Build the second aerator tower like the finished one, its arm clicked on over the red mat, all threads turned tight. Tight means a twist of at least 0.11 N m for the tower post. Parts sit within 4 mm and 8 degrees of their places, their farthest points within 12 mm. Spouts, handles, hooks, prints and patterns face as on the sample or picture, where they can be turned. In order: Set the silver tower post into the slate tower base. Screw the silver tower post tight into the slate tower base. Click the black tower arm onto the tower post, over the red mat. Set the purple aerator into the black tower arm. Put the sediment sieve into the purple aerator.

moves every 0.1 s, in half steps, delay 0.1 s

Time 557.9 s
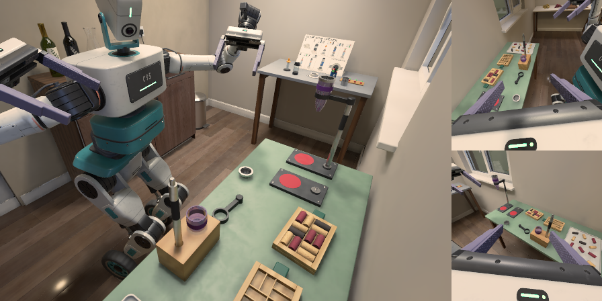C535 R426557373587550505498513401128e333590361 L509562461478555420403496524128e499581558

hold
R500496500 L500496500
R500486500e500486500 L500486500e500486500
R500472500e499472502 L500472500e500472500
R500460500e500460500 L500460500e500460500
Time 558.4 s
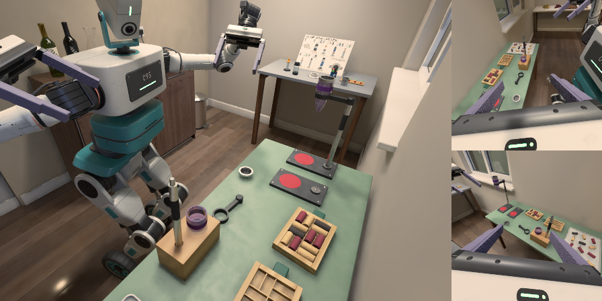C535 R426554373587550505498513401128e333586361 L509558461478555420403496524128e499578558

R500450500e502450494 L500450500e503454497
R500454500e504454493 L500454500e503456497
R500466500e501468498 L500466500e501466498
R500468500e500468503 L500468500e500468500
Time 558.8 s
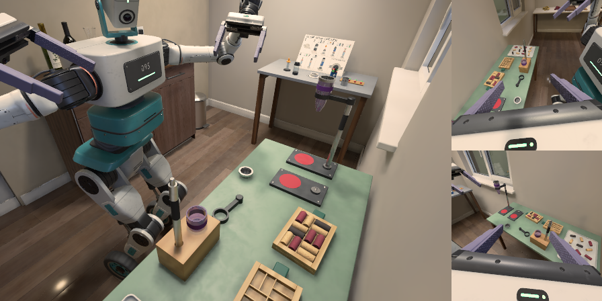C535 R426544373587550505498513401128e334577360 L509549461478555420403496524128e500569557

R500460500e499460502 L500460500e500460500
R500460500e499462502 L500460500e499460502
R500460500e500460500 L500460500e499460502
R500462500e500462500 L500462500e499462502
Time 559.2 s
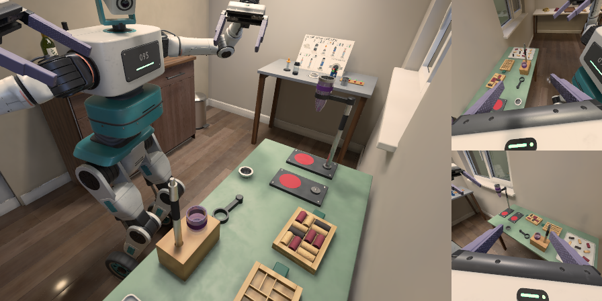C535 R426535373587550505498513401128e333568360 L509540461478555420403496524128e500560557

R500462500e500462500 L500462500e500462500
R500464500e499464502 L500464500e500462500
R500462500e500464500 L500462500e500464500
R500466500e499466504 L500466500e499464502
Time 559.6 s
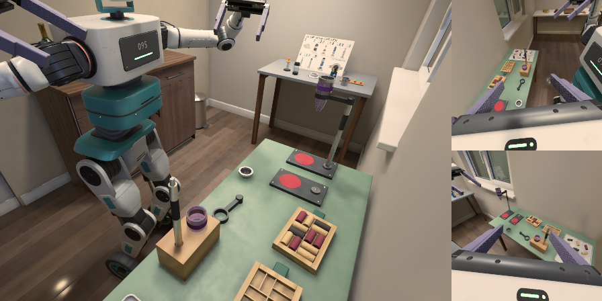C535 R426527373587550505498513401128e333560360 L509532461478555420403496524128e500552557

R500476500e495474509 L500476500e496470505
R500490500
L500498500
hold
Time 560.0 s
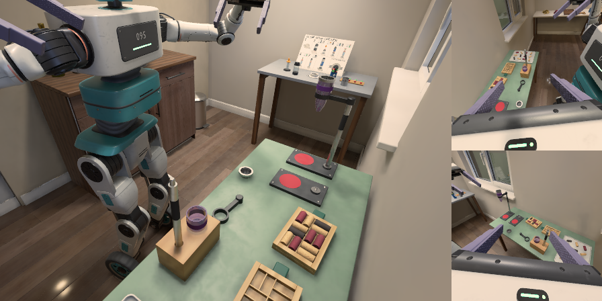C535 R426524373587550505498513401128e333557362 L509529461478555420403496524128e499548558

hold
hold
hold
B507500505
B520500513
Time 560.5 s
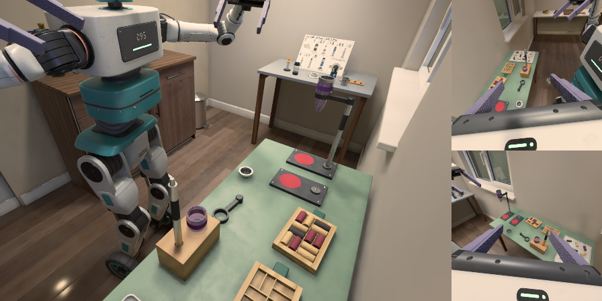C535 R427524373587550505498513401128e334557361 L509528462478555420403496524128e500548558

B535501522
B547501530
R507500501 B554502536
L501500501 B557502538
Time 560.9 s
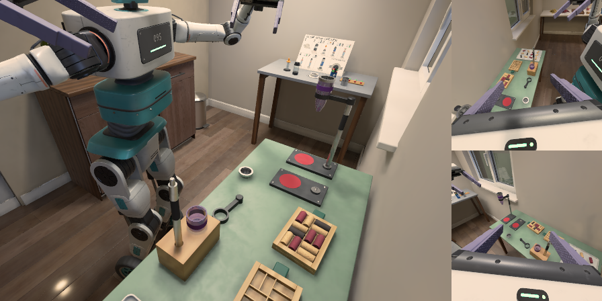C535 R454524371586550513507513401128e362556350 L529529466485555418401496515128e510548561

B556502537
B551501533
B541501527
B528501519
